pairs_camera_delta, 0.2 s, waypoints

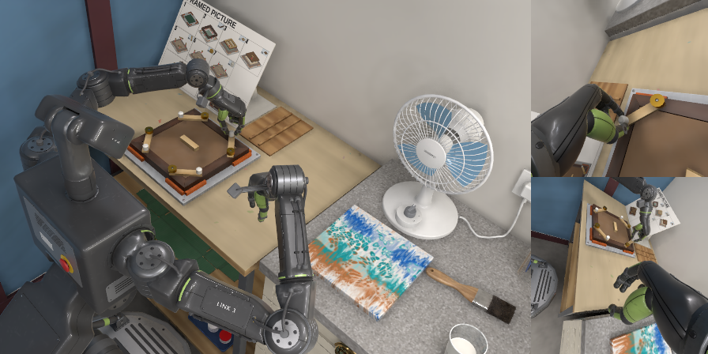R -16 77 1342, -8 71 70, -27 -69 67, 31, tips 15 24 124, 23 70 125, 6 70 125, -10 41 66, -21 39 59. L -103 -140 1735, -8 71 70, -100 -5 -7, 5, tips 15 -33 124, 16 -60 125, 7 -45 63, -10 -42 56, -22 -42 51. Base. Camera 1191, 8 -71 -70

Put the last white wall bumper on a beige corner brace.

R: position x=+0 y=+0 z=+0 thumb thumb_x=+0 thumb_y=+0 thumb_z=+0 index index_x=+1 index_y=+0 index_z=+0 middle middle_x=-1 middle_y=+0 middle_z=+0 ring ring_x=+0 ring_y=+0 ring_z=+0 little little_x=-1 little_y=+0 little_z=-1 | L: position x=+0 y=+2 z=+1 rotation rx=+0.2 ry=-0.1 rz=+0.1 grip=-5 thumb thumb_x=+1 thumb_y=-11 thumb_z=-3 index index_x=+2 index_y=+11 index_z=-4 middle middle_x=+0 middle_y=+0 middle_z=+0 ring ring_x=+0 ring_y=+0 ring_z=+0 little little_x=+0 little_y=+0 little_z=+0 | base forward=+0 left=+0 turn_left=+0.0
